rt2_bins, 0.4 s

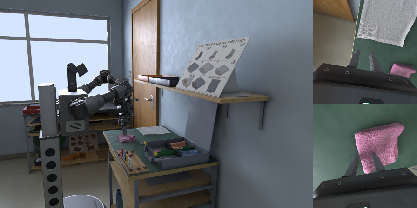R 436 43 819, 1 -22 -98, -4 -98 22, 40. L 567 237 912, 24 -5 -97, -6 -100 3, 30. Base. Camera -53 -1699 1381, 40 90 -17, 91 -40 1

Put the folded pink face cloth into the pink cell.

0 128 127 122 126 129 122 161 128 128 128 128 128 128 187 128 128 128
